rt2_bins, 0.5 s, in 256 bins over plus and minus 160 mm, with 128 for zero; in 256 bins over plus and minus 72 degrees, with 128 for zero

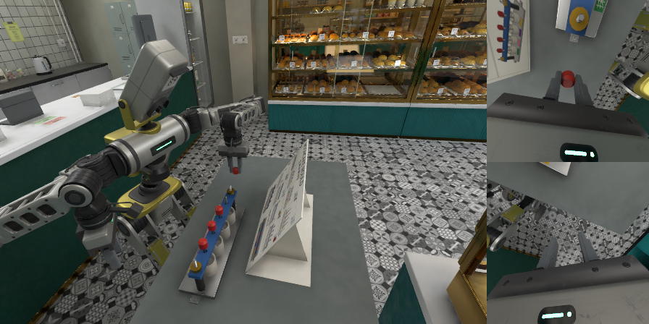R 294 -360 1042, 0 0 -100, 78 -62 0, 39. L 314 152 996, 0 1 -100, -96 -28 0, 25. Base. Camera 783 -521 1529, -46 72 -52, 86 51 -6

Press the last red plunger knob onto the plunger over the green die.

0 128 128 128 128 128 128 163 153 47 145 127 128 129 230 128 128 128
